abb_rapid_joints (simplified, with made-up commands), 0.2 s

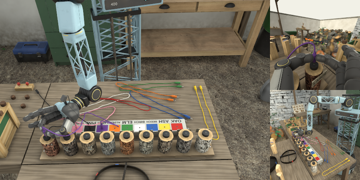R joints 36 78 9 97 19 -84 80, 743 -500 957, 60 -80 -7, -80 -60 0, 4, tips 0 -16 157, 30 95 176, 0 11 160, -30 103 173. Torso joints 719. Camera 1418 -291 1751, -70 19 -69, 28 96 -1
MoveAbsJ [36.0,77.5,8.9,97.0,19.5,-83.6,79.9], v10, fine, tool0;
g_MoveTo 3.7;
Set_thumb [0.0,-16.1,156.9];
Set_index [30.3,94.8,176.2];
Set_middle [0.0,10.9,159.9];
Set_ring [-30.3,103.1,173.3];
Set_torso [719.4];

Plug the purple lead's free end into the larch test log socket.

MoveAbsJ [35.9,78.0,8.9,96.7,19.5,-83.7,79.9], v20, fine, tool0;
g_MoveTo 0.0;
Set_thumb [0.0,2.9,144.4];
Set_index [30.3,94.4,176.3];
Set_middle [0.0,-21.2,135.5];
Set_ring [-30.3,107.9,170.0];
